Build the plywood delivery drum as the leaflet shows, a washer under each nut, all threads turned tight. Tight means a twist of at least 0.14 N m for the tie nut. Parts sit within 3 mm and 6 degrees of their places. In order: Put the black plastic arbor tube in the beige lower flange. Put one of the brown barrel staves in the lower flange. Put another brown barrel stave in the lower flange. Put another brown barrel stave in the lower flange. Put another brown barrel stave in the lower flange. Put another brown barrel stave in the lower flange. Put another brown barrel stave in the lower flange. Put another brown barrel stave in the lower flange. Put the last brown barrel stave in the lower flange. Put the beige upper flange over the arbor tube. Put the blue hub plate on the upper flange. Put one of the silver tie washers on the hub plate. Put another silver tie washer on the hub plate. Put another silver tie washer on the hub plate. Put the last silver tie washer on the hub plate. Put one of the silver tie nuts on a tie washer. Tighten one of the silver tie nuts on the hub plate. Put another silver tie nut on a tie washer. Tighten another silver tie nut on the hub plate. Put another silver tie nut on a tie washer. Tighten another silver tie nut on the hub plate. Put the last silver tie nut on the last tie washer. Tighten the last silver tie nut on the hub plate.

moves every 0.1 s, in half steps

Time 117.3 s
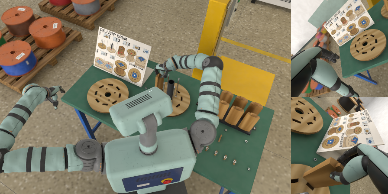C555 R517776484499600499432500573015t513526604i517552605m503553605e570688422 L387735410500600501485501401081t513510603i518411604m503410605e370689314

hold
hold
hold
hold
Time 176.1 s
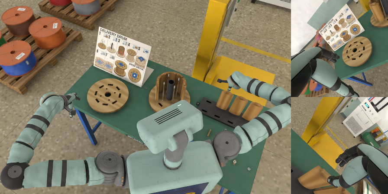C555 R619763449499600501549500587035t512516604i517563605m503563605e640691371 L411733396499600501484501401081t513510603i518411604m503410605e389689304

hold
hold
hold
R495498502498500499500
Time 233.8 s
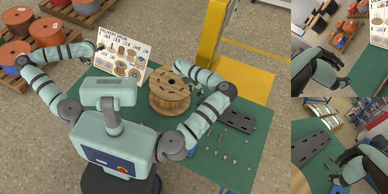C555 R563756435500600500590500455027t513519604i518559605m503559605e579690386 L412735473503600500573498432027t513480604i518441605m503441605e361687423

L496496498501500503500
hold
hold
L502496496
hold
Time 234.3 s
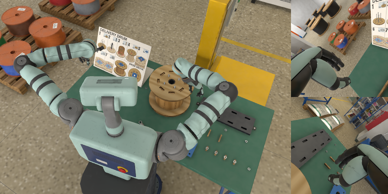C555 R563756435500600500590500456027t513519604i518559605m503559605e579690386 L411734473500600500573500431027t513480604i518441605m503441605e361687423

R499498497
hold
R499498497
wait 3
Rt500498501i500503501m500498500
Rt500491502i499511502m501489493
Rt500481501i497522501m501482480
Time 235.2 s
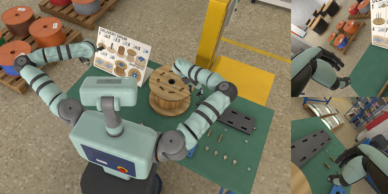C555 R563756435500600500590500456030t513517605i518563606m503556604e579690387 L411734473500600500573500431027t513480604i518441605m503441605e361687423

Rt500475499i495525498m502479466
Rt500478497i496519496m501488467
Rm501496479
Ri499504499m500500490
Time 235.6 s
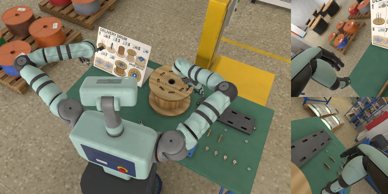C555 R563756435500600500590500456058t512491604i513588604m505536566e579690387 L411734473500600500573500431027t513480604i518441605m503441605e361687423

hold
hold
hold
R498514481500516500500t500509501i500491500
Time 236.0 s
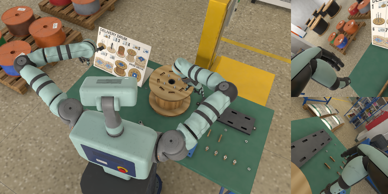C555 R563756435500600500590500456061t513489603i513589604m505536563e579690387 L411734473500600500573500431027t513480604i518441605m503441605e361687423

R499532463500534500500t500512497i500485493
R500546448500548500500t500515491i500485489
R497560436500562500500t500513487i500489488
R497570427500572500500t500509489i500497494e538586474
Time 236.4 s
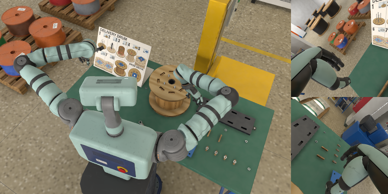C555 R562767425500600500568500427035t513506596i513571594m505536563e583699385 L411734473501600500573500431027t513480604i518441605m503441605e361687423

R497574422499578502500t500504494i500497497e543598459
R497578418499580502500t500501499i500500499
R495578417500580500500t500502501i501495499m500500499
R495578419500578500500t500501500i500499500m500500499
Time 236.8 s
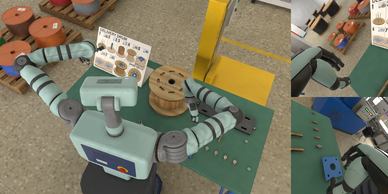C555 R561784408500600500514500401030t513510591i513568591m505536562e593721373 L411734473500600500573500431027t513480604i518441605m503441605e361687423

R495576421500576500500m501500500
R495566430500570500500t500500499m500500501
R496556442500560500500
R497548458499542502500
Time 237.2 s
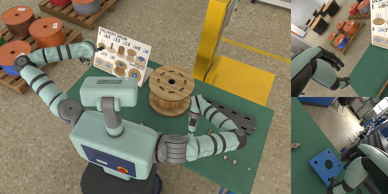C555 R560798394501600500467500406028t513511591i513568592m505536563e597737354 L411734473500600500573500431027t513480604i518441605m503441605e361687423

R498540472499526502500
R498536486500512500500
R498532495
R499518497
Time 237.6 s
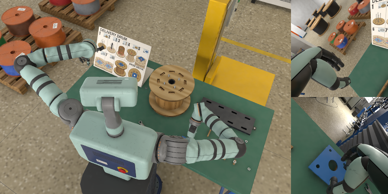C555 R560809389500600499451499413029t513511591i513568592m505536563e596743349 L411734473500600500573500431027t513480604i518441605m503441605e361687423

hold
hold
hold
hold
hold
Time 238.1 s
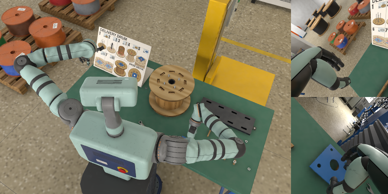C555 R560810389500600499451499413029t513511591i513568592m505536563e596743349 L411734473500600500573500431027t513480604i518441605m503441605e361687423

R499496502
hold
hold
hold
R498516499
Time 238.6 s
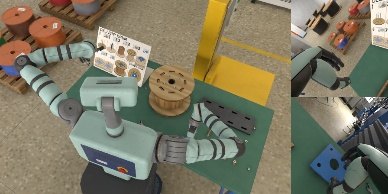C555 R560809389500600499451499413029t513511591i513568592m505536563e596743349 L411734473500600500573500431027t513480604i518441605m503441605e361687423

R498534499
R500534500
R501526498
R499522497e492518498
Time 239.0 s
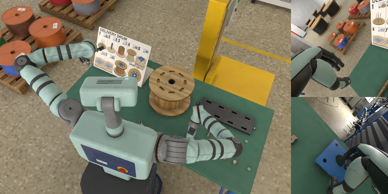C555 R560817390500600499451499413029t513511591i513568592m505536563e594747350 L411734473500600500573500431027t513480604i518441605m503441605e361687423

R499520497e492518498
R499510497
hold
hold
Rt501505500i501495500
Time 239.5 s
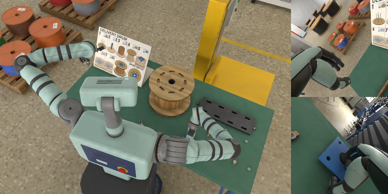C555 R560820389500600499451499413029t513511591i513568592m505536563e593749350 L411734473500600500573500431027t513480604i518441605m503441605e361687423

hold
Ri501495500
Rt500503500i500495500
Ri500495500
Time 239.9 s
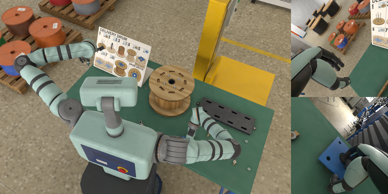C555 R560820389500600499451499413021t514516591i514562592m505536563e593749350 L411734473500600500573500431027t513480604i518441605m503441605e361687423

Ri500497500
Rt500498500i500499500
Rt500502499i501495498m500500498
Rt500507498i501491496m500500497
Rt501511497i502489495
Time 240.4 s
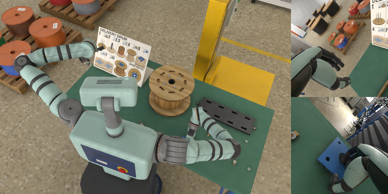C555 R560820389500600499451499413018t514517590i514558591m505537561e593749350 L411734473500600500573500431027t513480604i518441605m503441605e361687423

R501496498t501509498i502491497m500500497
R501492498t501510498i502490497m500500497
R498486499t501510497i502489496
R498480499t501511496m500500497
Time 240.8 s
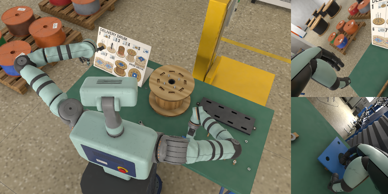C555 R560818390500600499451499413017t514518590i515559592m505537558e593748350 L411734473500600500573500431027t513480604i518441605m503441605e361687423

R499474497i502488495
R499472497
R500476500t501509497i502487494m500500498
R500486500
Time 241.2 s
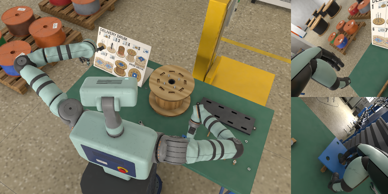C555 R560813390500600500451500413016t514519590i515559593m505537555e595746349 L411734473500600500573500431027t513480604i518441605m503441605e361687423

hold
R499496497m500501498
hold
R497484505500504500500
R493464519500514500500
